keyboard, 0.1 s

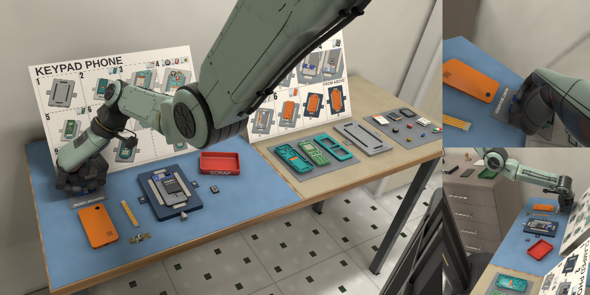R -296 672 686, 1 100 0, -91 0 -41, 3, tips 22 40 129, 24 72 130, 8 52 90, -13 48 80. Camera 682, 4 60 80, 100 -7 0

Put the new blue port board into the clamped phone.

> x1
